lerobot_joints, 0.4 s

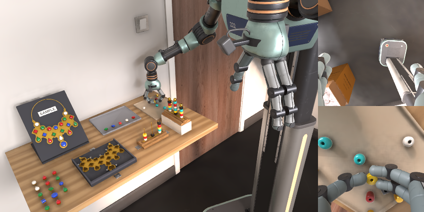R joints -13 44 75 48 -67 12, 320 -538 16, 0 0 -100, 92 -39 0, 7, tips 0 -14 130, 12 6 131, -12 14 131. L joints 16 99 128 -73 97 -52, 349 383 496, 0 0 -100, 0 -100 0, 126, tips 0 75 145, 12 -74 147, -12 -74 147. Torso joints 896. Base. Camera 630 745 739, -22 -84 -49, -95 29 -8
{"right_j1.pos": -12.8, "right_j2.pos": 44.1, "right_j3.pos": 74.7, "right_j4.pos": 47.9, "right_j5.pos": -66.7, "right_j6.pos": 11.5, "right_grip.pos": 6, "right_thumb_x.pos": 0.0, "right_thumb_y.pos": -14.4, "right_thumb_z.pos": 129.9, "right_index_x.pos": 11.5, "right_index_y.pos": 5.8, "right_index_z.pos": 130.7, "right_middle_x.pos": -11.5, "right_middle_y.pos": 14.2, "right_middle_z.pos": 131.2, "left_j1.pos": 16.1, "left_j2.pos": 99.3, "left_j3.pos": 128.4, "left_j4.pos": -72.7, "left_j5.pos": 97.0, "left_j6.pos": -51.8, "left_grip.pos": 100, "left_thumb_x.pos": 0.0, "left_thumb_y.pos": 75.1, "left_thumb_z.pos": 145.4, "left_index_x.pos": 11.5, "left_index_y.pos": -74.1, "left_index_z.pos": 146.5, "left_middle_x.pos": -11.5, "left_middle_y.pos": -74.1, "left_middle_z.pos": 146.5, "t1.pos": 896.2, "forward.pos": 0.0, "left.pos": 0.0, "turn_left.pos": 0.0}

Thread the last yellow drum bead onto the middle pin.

{"right_j1.pos": -10.8, "right_j2.pos": 41.7, "right_j3.pos": 87.2, "right_j4.pos": 42.1, "right_j5.pos": -77.2, "right_j6.pos": 24.7, "right_grip.pos": 0, "right_thumb_x.pos": 0.0, "right_thumb_y.pos": -11.8, "right_thumb_z.pos": 127.7, "right_index_x.pos": 11.5, "right_index_y.pos": 4.2, "right_index_z.pos": 128.7, "right_middle_x.pos": -11.5, "right_middle_y.pos": 10.1, "right_middle_z.pos": 129.1, "left_j1.pos": 15.8, "left_j2.pos": 99.6, "left_j3.pos": 128.3, "left_j4.pos": -72.6, "left_j5.pos": 96.6, "left_j6.pos": -52.0, "left_grip.pos": 100, "left_thumb_x.pos": 0.0, "left_thumb_y.pos": 75.1, "left_thumb_z.pos": 145.4, "left_index_x.pos": 11.5, "left_index_y.pos": -74.1, "left_index_z.pos": 146.5, "left_middle_x.pos": -11.5, "left_middle_y.pos": -74.1, "left_middle_z.pos": 146.5, "t1.pos": 896.1, "forward.pos": 0.1, "left.pos": 0.0, "turn_left.pos": 0.0}
